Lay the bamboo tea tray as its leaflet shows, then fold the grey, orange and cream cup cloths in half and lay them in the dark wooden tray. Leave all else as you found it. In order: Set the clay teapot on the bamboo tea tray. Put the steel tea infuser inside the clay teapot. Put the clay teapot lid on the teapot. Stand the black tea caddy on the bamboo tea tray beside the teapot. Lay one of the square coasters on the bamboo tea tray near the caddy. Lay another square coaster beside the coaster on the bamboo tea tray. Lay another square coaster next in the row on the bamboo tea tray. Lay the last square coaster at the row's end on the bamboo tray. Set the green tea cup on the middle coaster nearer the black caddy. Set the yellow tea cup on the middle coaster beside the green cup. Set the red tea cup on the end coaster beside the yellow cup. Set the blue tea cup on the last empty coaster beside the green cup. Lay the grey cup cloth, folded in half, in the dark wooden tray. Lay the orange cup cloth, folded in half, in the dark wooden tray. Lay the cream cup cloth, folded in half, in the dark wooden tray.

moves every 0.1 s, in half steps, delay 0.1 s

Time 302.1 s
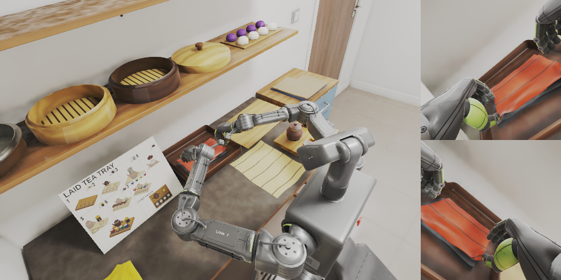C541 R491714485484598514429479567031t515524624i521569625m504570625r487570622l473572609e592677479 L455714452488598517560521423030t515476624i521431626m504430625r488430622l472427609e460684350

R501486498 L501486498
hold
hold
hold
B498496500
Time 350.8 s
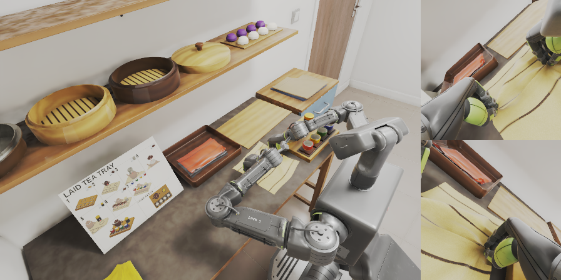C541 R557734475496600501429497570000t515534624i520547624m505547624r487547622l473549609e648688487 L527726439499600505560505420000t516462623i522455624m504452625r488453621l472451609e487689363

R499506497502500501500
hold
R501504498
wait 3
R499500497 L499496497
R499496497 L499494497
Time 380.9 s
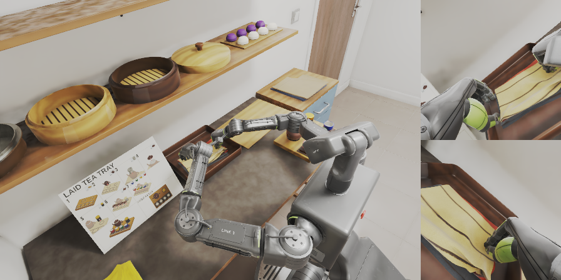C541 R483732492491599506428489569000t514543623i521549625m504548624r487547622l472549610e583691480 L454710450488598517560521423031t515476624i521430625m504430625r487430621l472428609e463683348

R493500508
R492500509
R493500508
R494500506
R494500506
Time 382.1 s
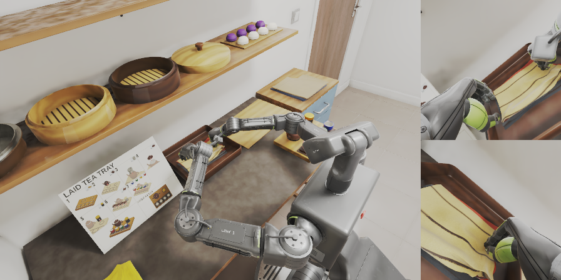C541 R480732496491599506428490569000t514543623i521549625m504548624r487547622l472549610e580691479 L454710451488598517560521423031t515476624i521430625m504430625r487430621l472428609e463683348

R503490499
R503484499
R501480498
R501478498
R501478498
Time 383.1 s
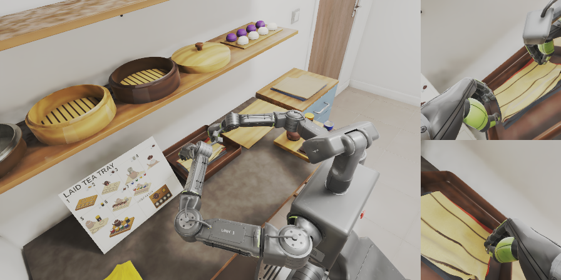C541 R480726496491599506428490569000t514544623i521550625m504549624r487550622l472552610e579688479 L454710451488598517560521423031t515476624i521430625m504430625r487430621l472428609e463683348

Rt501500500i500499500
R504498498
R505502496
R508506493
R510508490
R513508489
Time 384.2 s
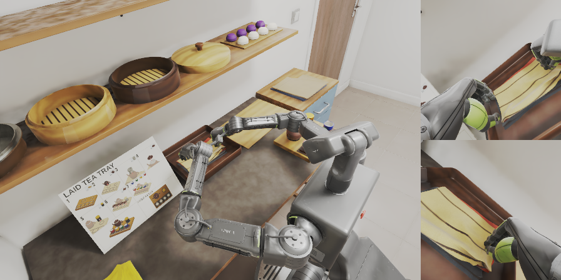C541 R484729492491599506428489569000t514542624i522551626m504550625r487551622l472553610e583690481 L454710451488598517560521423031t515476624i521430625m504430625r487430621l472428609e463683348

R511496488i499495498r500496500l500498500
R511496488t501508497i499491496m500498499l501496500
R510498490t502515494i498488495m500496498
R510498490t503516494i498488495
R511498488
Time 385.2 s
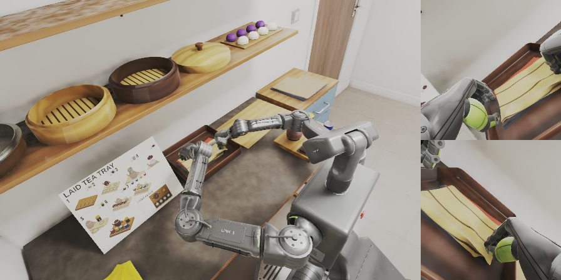C541 R489729486491599506428489569000t513544623i521550625m504549625r487547622l473549610e587691482 L454710451488598517560521423031t515476624i521430625m504430625r487430621l472428609e463683348

R506498494
hold
hold
hold
R501492498
R501486498
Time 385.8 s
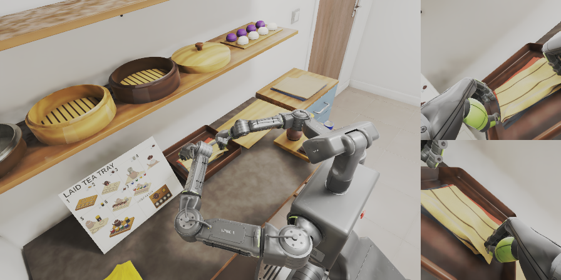C541 R490729486491599506428489569000t513544623i521550625m504549625r487547622l473549610e588690482 L454710451488598517560521423031t515476624i521430625m504430625r487430621l472428609e463683348

R501480498
R501476498
R502470497502500501500
R504466498503500502500
R506462497504500505500t503505498i500496499m500504500r499507501l499505500
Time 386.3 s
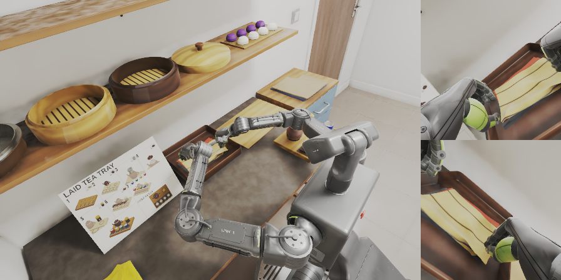C541 R490724485491599507428489569000t513544623i521550625m504549625r487547622l473549610e588688482 L454710451488598517560521423031t515476624i521430625m504430625r487430621l472428609e463683348

R509458496504500505500t502488501i501513502m499517502r499517501l497519501
R511458497504500505500t501475501i502524500m499527502r499524500l499523501
R512458495506500506500t501476501i501522501m501519500r501517500l501521499
R512462495i499516499m501511499r502510499
R509468496503500502500i499506498m501503499r501507499l501507499e508482502
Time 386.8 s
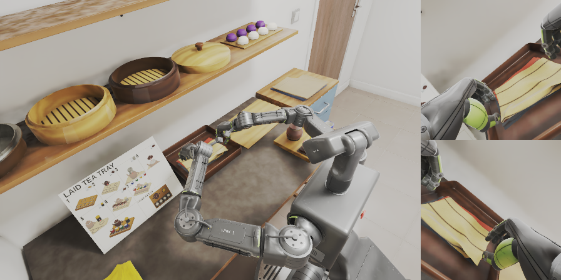C541 R492713485486598511429482568031t515524624i522569627m503572626r486569622l471571610e590684483 L454710451488598517560521423031t515476624i521430625m504430625r487430621l472428609e463683348

R507476499503500502500
R505484498503500502500
hold
hold
hold
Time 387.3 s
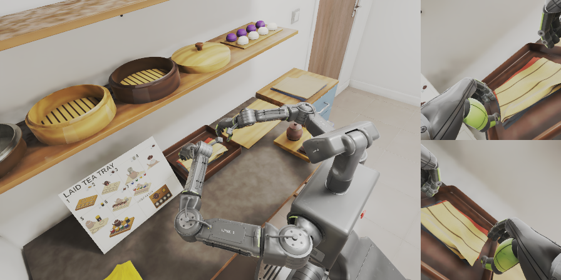C541 R493708485485598514429479568042t515518624i521575625m504575625r487576621l472578609e591682484 L454710451488598517560521423031t515476624i521430625m504430625r487430621l472428609e463683348

hold
R507492495500498500500t500494500i500506500m500506500r500506500l500506500 L508490491500498500500t500506500i500494500m500494500r500494500l500494500
R516484488t500483500i500518500m500518500r500517500l500514499 L514482480502498501500t500518500i500482500m500482500r500482500l500483500
R525476484501498503500t500481500i500520500m500519500r500518500l500515497 L519472470502498501500t500525500i500475500m500476500r500480501l500480498
R531472478502498504500r500514500 L526468462502498501500m500481500r500482500l501486497
R534470476502498501500r500506500l500505498 L528464458502496501500r500489500l500492497
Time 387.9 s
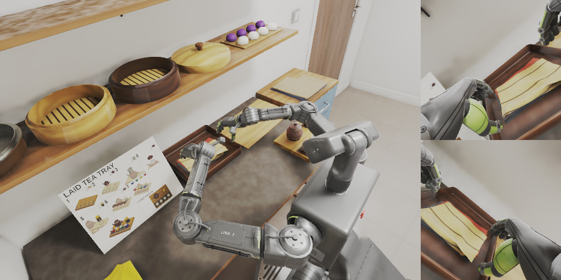C541 R497704482483598514429478567076t515502624i521593625m504593626r487593622l472592608e594681484 L457706446487598518561522424071t515496625i521409626m504410625r487411622l472409609e462682345

R537468475502496501500 L529464457501496503500
R540470474502496501500m500501500 L530466455501498503500
R543472474501496503500t500495500i500505500m500505500r500505500l500506497 L529470452502498501500t500505500i500495500m500495500r500495500l500494497
R544474472t501490499i499507500m500511500r500510500l500508496e530482503 L529472450502496501500t500510499i500492500m500489500r500490500l500492496
R544478472500498500500r500509500e526482503 L529476450i500493499r500492500e500484468
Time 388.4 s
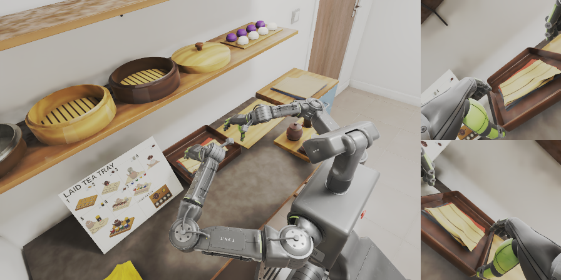C541 R507697475481597515427476564089t515495624i521599625m504598626r487599622l472598606e601678486 L465698434485597519563525426089t515505624i521401626m504401625r487401622l472402605e461678337

R544480472501498498500i500505499 L530480448498498499500i500495499r500495499e500480468
R545482470501496498500l500502499 L528482447498498499500
R545484470 L531484446498498499500
R546488471498498499500 L531484446500496500500r500499500
R546488471498496499500 L529486445
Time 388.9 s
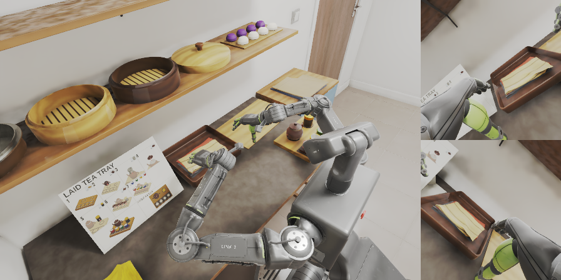C541 R519692468481597515426475562096t516488623i521606624m504606625r487606622l472604602e608675486 L473693419485597519565524428096t515512623i522394624m504393625r487394621l472396602e461675328

R546488471 L529488445498498499500
R542488471500498500500 L527486449498498499500
R539490476500498500500 L525486452
R530492480 L520488461500498500500
R522494485 L516492472
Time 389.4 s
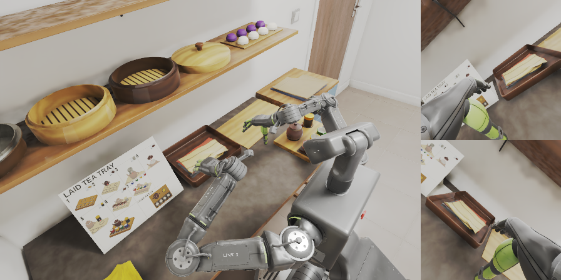C541 R531690460480597514424475560096t516488623i521606624m504606625r487606622l472604602e615673486 L480690405484597519566524429096t515512623i522394624m504393625r487393621l472396602e461673319

R511496493 L508496486
R504496498 L503498495
hold
hold
hold
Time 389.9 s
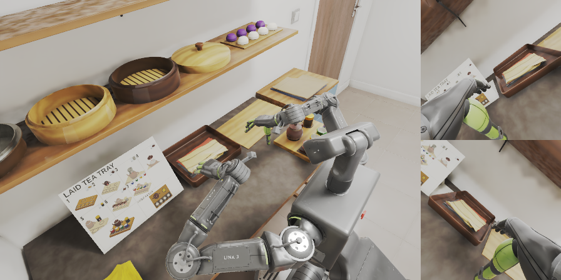C541 R533689459480597514424476560096t516488623i521606624m504606625r487606622l472604602e616673486 L481689402484597519567524430096t515512623i522394624m504393625r487393621l472396602e462672317

hold
hold
hold
hold
hold
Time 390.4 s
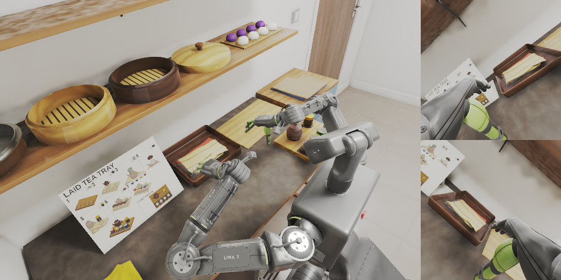C541 R533689459480597514424476560096t516488623i521606624m504606625r487606622l472604602e616673486 L481689403484597519567524430096t515512623i522394624m504393625r487393621l472396602e462672317

done
